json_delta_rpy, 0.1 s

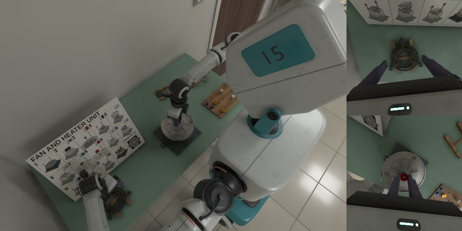R 390 28 949, 0 0 -100, 37 -93 0, 25. L 352 480 871, 0 0 -100, 17 -99 0, 125. Camera 59 388 1809, 37 -37 -85, -71 -71 0

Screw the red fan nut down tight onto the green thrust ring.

{"right": {"position": {"x": 1.0, "y": 0.3, "z": -0.1}, "rotation": {"roll": 0.4, "pitch": 0.3, "yaw": -12.1}, "grip": 0.00}}
